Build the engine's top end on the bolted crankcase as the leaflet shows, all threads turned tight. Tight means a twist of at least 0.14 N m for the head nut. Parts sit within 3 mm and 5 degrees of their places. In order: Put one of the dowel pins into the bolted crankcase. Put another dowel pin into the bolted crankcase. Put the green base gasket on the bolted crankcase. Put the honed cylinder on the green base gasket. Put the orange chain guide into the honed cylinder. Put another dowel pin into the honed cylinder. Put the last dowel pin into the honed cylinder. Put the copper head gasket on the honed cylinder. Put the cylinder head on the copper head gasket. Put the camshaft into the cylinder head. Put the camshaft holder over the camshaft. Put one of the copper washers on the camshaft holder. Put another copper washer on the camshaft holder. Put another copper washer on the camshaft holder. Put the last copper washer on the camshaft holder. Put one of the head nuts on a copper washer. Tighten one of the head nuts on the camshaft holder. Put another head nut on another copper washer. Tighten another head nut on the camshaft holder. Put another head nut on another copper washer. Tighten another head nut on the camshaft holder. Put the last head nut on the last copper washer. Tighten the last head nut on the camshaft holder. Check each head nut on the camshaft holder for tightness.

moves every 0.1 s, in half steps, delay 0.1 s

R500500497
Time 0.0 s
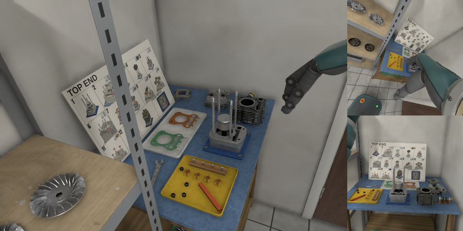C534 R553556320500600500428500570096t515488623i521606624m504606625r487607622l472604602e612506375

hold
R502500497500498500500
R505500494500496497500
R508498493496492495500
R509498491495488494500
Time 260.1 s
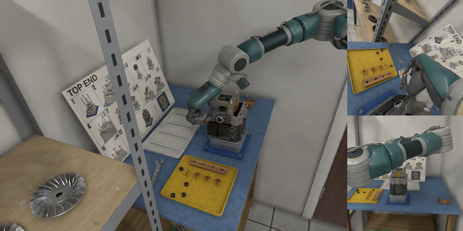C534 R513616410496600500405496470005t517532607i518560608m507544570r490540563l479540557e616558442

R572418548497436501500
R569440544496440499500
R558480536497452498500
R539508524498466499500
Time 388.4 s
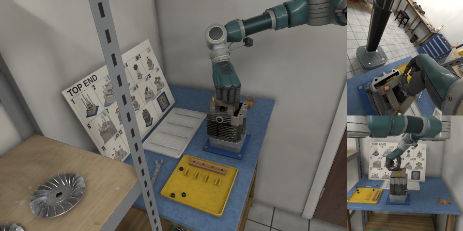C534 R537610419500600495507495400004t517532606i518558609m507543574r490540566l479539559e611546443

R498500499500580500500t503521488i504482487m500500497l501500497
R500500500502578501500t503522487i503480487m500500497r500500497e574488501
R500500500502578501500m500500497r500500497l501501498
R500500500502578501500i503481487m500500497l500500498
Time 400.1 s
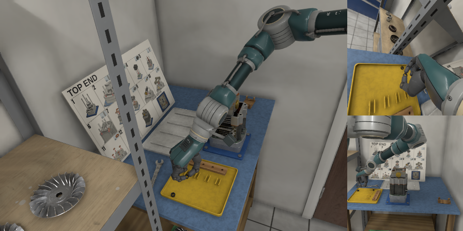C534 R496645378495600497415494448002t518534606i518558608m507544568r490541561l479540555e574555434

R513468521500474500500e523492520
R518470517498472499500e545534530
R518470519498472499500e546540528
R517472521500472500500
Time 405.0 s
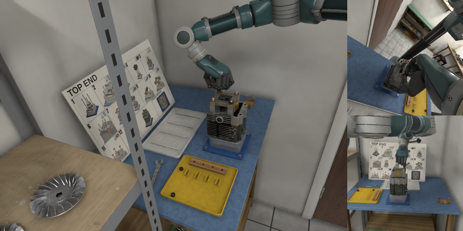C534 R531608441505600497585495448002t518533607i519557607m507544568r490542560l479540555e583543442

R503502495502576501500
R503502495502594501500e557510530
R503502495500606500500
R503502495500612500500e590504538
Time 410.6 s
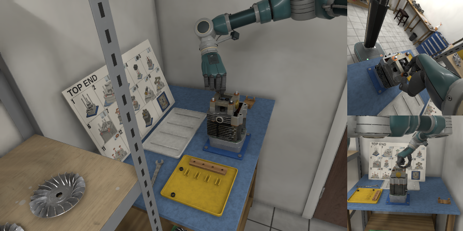C534 R530609441500600495523495403007t518531607i518563608m506544574r490540566l478539560e600543451

R505498496501392498500e415490458
R502496497501408498500
R504500498502432497500
R503500499503458499500
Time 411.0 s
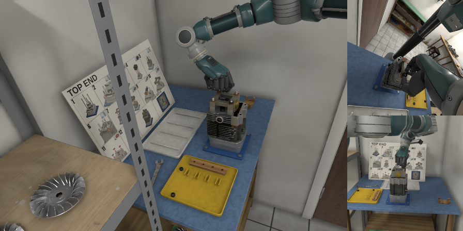C534 R531609440504600496582494444008t518531607i518563608m506544574r490540566l478539560e584542443

R503498499503480499500
hold
hold
R501500498500502500500t500501500i500499500
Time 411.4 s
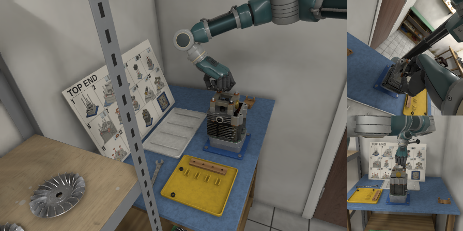C534 R531609440505600497589494455008t518531607i518563608m506544574r490540566l478539560e582542442

R501500498500504500500t500505500i501495500
R502500497500510500500
R502500497502516501500t500499500i501495500
R502500497502528501500t500498499i500495500
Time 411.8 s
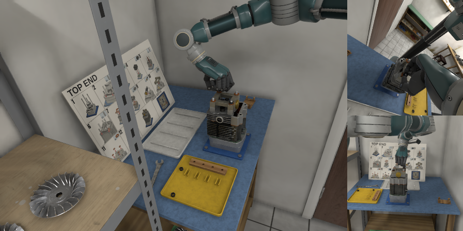C534 R531610441505600497587494451003t517533607i519559608m506544574r490540566l478539560e582542442

R502498497500542500500t500500499i500499500
R501500498500564500500t500505498i500498498m500500498r500500499l501500499e526506515
R499500497502586501500t501507497i501497497m500500497r500500497l501500497
R499500497502604501500i500496497e569504537
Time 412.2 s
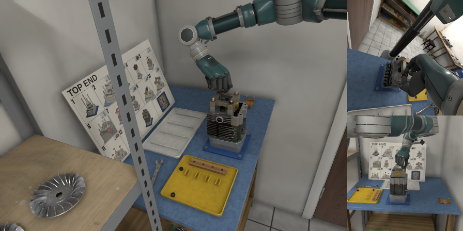C534 R531610441504600496568495427004t517532607i519558608m506544574r490540566l478539559e586543444

R501500498502614501500i501495497m500500497r500500497l501500497
R501498498502620501500t501506497i501494497m500500497r500500497l501501498e610498540
R501498498502622501500m500500497l501501498
R501498498501622503500t501507497i501493497m500500497r500500497l500500498e620486525
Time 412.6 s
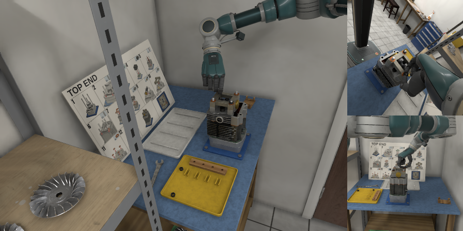C534 R530610441500600496483496402002t517534605i519557607m506544569r490540562l479540555e605543453

R501498498501618503500t501506498m500500497l500500498
R501498498501598503500m500500497r500501497l500500498
R501498498501578503500
R501500498502568501500m500500497r500501498l500501498
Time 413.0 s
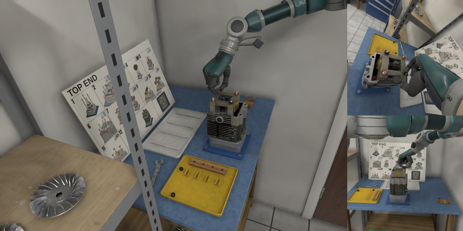C534 R530610442497600497423496436001t517534606i518557607m506544566r490540559l479540553e627540456

R501500498502564501500e526464498
R502500497502558501500m500501498r500501498
R502500497502554501500e517496499
R502500497500554500500e519520501
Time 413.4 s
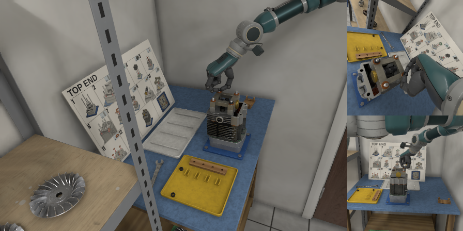C534 R530610442495600499402495483002t518534606i519557607m506544563r490541557l478541551e632534456

R502500497500556500500r499502499l500501500e513528502
R502500497502562501500
R504498498502570501500
R503498499502576501500
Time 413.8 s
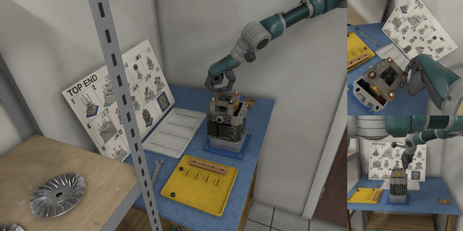C534 R531610442495600501403495526002t517534606i519557607m506545563r490543556l478542551e634538456

R501498498503588499500
R502498497503606499500
R502498497503610499500e397504492
R502498497503604499500
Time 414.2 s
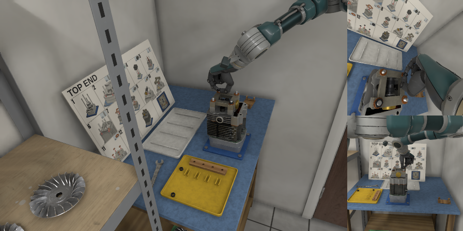C534 R531610442497600503434495575002t518534606i519557607m506545563r490543556l478542551e623541456

R502498497503582499500
R502498497501556498500
R504498498500532500500
R501498498500514500500
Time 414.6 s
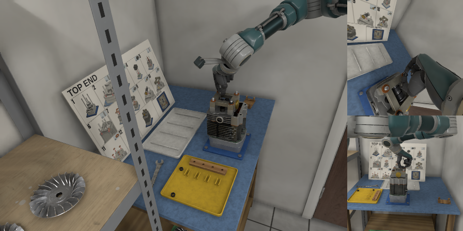C534 R531610442499600505491494599002t517534606i519557607m506545563r490543556l478542551e606543453

R501498498
hold
hold
R501498498500496500500t500503499i500497499
R501498498500492500500t500499500i500500501
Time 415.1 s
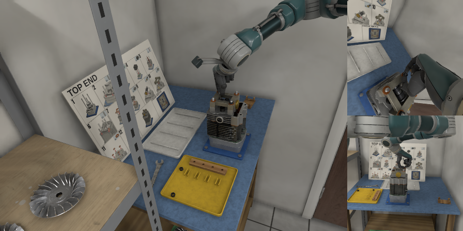C534 R532610442499600505494495600002t518534606i519557607m506545563r490543556l478542551e604543452

R501498498500480500500i500501500e520492506
R501500498498462499500t500498499i500502499
R500500500498438499500t500498500i500502499
R501500498500418500500t500498500i500502500
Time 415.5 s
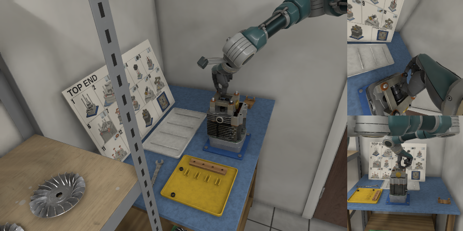C534 R531610442499600505473495596005t518532606i518559607m506545563r490543556l478542551e608542453

R501498498499402502500t500498500e597488514
R499500497497394501500i500501500
R498498496497398501500
R499498494499416502500t500501500i500502500m500499504r500499502l500499501
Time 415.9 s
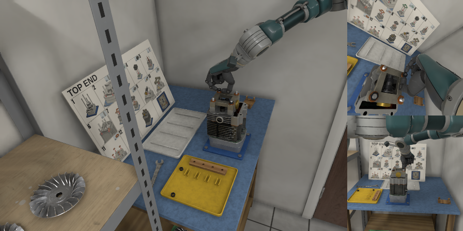C534 R531610442497600503417496555008t518529606i518560608m506545563r490543556l478542551e626540456

R499498494499430502500t500502500m500500506r500498506l501498505
R499500494499434502500m500500506r500499504l500499503
R499500497499438502500i499501500m500500506r501497504l501499505
R501498498499442502500m500499505r501498504l501499504
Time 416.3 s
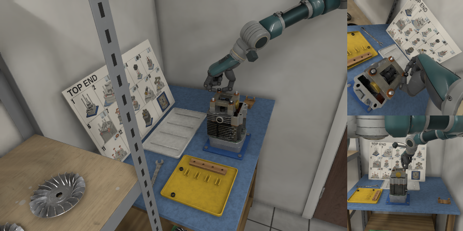C534 R531610442496600501400496506007t518531606i518562608m506544569r490542560l478540555e635539456

R499498497497444501500m500499504r500499505l501499504
R498498496499444502500m500500502
R499498494500440500500l500500501
R502498494500432500500m500500501
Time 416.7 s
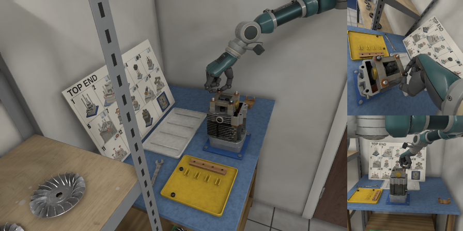C534 R530610442495600499405495471007t518531606i518563608m506543573r490540565l479539559e633539456

R500498493497424501500m500500501e448502502
R500498493497416501500
R499496494500400500500
R502500494500386500500e388514483
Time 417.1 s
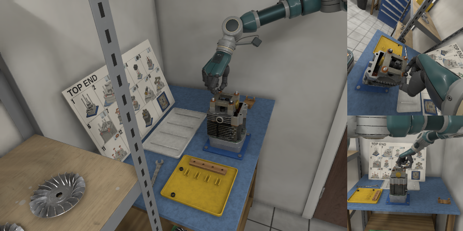C534 R530610441497600496441495420007t518531606i518563608m506543574r490540566l479539559e623541456

R502498494498380499500
R503498492498380499500
R504500493498380499500e383506456
R506498494501382498500
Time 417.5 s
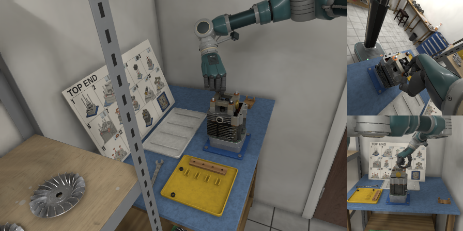C534 R530610441500600494523494403007t518531606i518563608m506543574r490540566l479539559e600544451

R505496496501392498500
R504496498501408498500
R504498498504432498500t499501500e462492477
R504498498504458498500
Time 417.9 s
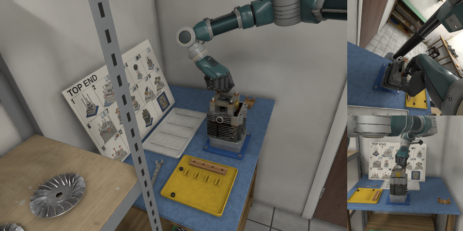C534 R531610440504600495582494444007t518531606i518563608m506543574r490540566l479539559e584544443

R503500499503480499500
hold
hold
hold
R502498497501502498500t500504500i500496500
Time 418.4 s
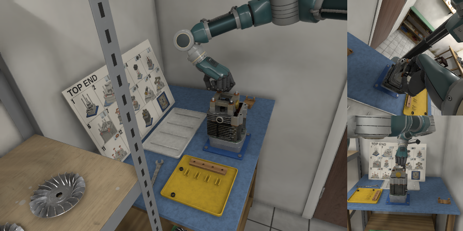C534 R531610440504600497589495455007t517531607i518563608m506543574r490540566l479539559e582542442

R502498497500504500500i501495500
R502500497500508500500t501499500i501495500
R502500497500516500500i501495500
R502500497502528501500i500495500
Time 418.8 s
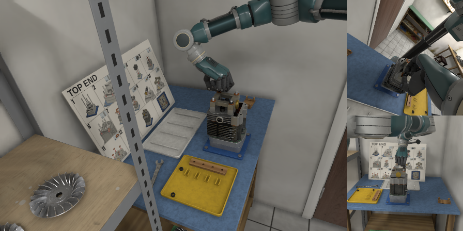C534 R531610441505600497588494453003t517533607i519559608m506543574r490540566l479539559e582542442

R501500498502544501500t500502499i500499499
R499500497500566500500t500506498i500497498m500500498r500500498l500500499e526506515
R499500497500586500500t501508496i501495496m500500497r500500497l500500497
R501500498502602501500t501507497i501493496m500500497l501500497e569502537
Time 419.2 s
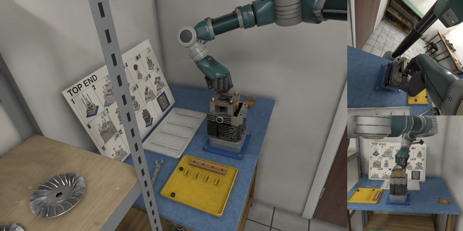C534 R531610440504600496568495427003t517532606i518557608m506543574r490540565l479539559e586544444

R501500498502614501500t501508497i501492496m500500497r500500497
R501498498502620501500m500500497r500500497l501501498
R501500498502622501500m500500497l500500498e622492533
R500500500502622501500m500500497r500500497l500500498
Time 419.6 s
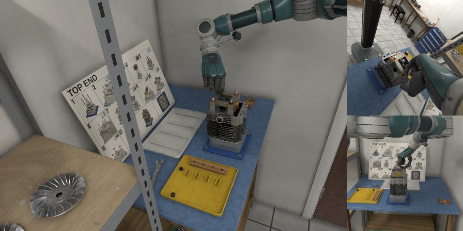C534 R530610441500600495494495400001t517534606i518557607m506543570r490540562l479540556e605544453

R500500500501616503500m500500497l500500498e610480515
R503500499501598503500m500500497r500501497l500501498
R503500499501578503500e558478500
R501500498502568501500m500501497r500501498l500501498
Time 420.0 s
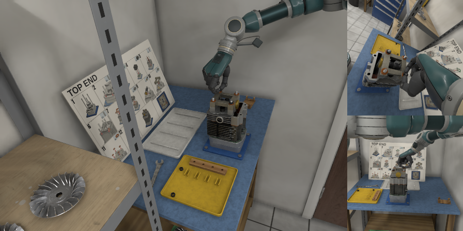C534 R530610441497600497423495437001t517534606i518557608m506544566r490540559l479540553e626540456

R501500498502564501500
R504500498502558501500
R504500498502554501500m500501499r500501499l500501499
R502500497502552501500e514508500
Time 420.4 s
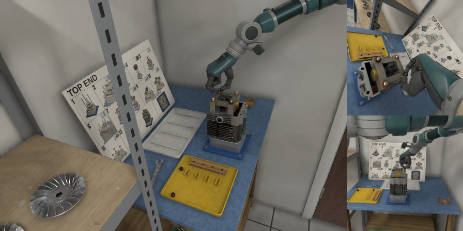C534 R530610442495600499403495478002t517534606i518557608m506544563r490541557l478541551e633535456

R502500497500552500500
R503500499500560500500r499502500
R503500499503570499500
R503500499503576499500
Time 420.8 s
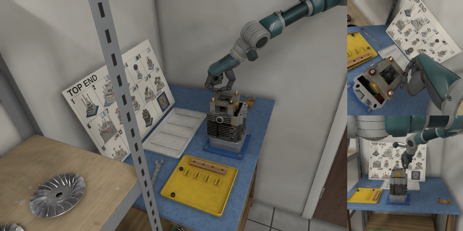C534 R531610442495600500402495518002t517534606i518557608m506545563r490542556l478542551e634537456

R502500497502586501500
R502498497502604501500
R502498497502610501500e400504491
R502498497503604499500
